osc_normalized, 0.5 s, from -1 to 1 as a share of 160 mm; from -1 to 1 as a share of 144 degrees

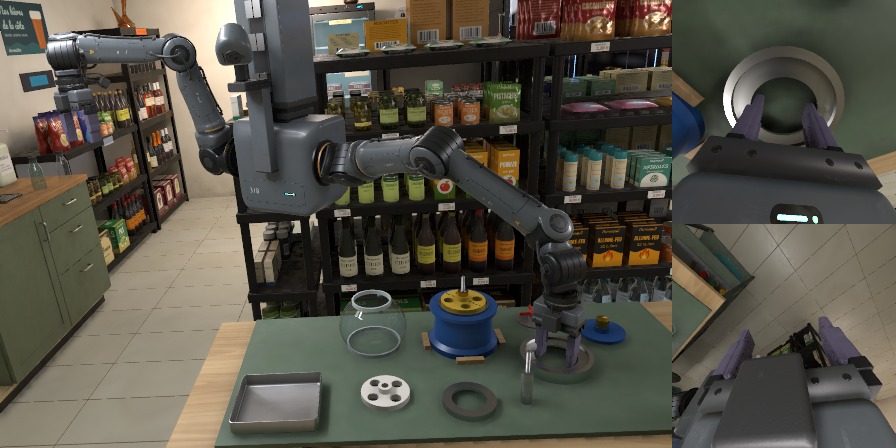R 428 -345 509, 0 0 -100, 0 -100 0, 94. L 208 827 35, -1 0 -100, 26 96 0, 55. Base. Camera 1256 967 716, -79 -51 -34, -52 85 -7

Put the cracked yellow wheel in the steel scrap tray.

[0.000, 0.000, 0.000, 0.000, 0.000, 0.000, -1.00, 0.001, -0.096, 0.387, 0.000, 0.000, 0.000, 0.15, 0.000, 0.000, 0.000]
